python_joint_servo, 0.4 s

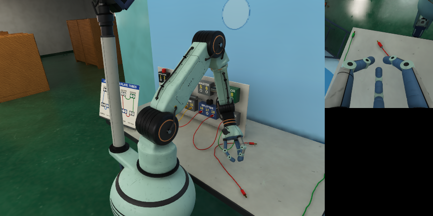R joints 0 40 118 137 -55 140, 322 -142 109, -40 -56 -73, 9 77 -64, 23, tips 0 -20 147, 17 10 147, -17 10 147. Torso joints 318. Base. Camera -413 -542 738, 57 71 -41, 76 -65 -7
arm.servo_j([0.006, 0.694, 2.061, 2.393, -0.963, 2.449])
arm.gripper.move(0.023)
arm.move_thumb(0.000, -0.020, 0.147)
arm.move_index(0.017, 0.010, 0.147)
arm.move_middle(-0.017, 0.010, 0.147)
torso.move(0.318)
base.move(0.000, 0.000, 0.000)

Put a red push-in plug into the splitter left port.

arm.servo_j([0.107, 0.827, 1.992, 2.390, -0.961, 2.589])
arm.gripper.move(0.024)
arm.move_thumb(0.000, -0.020, 0.146)
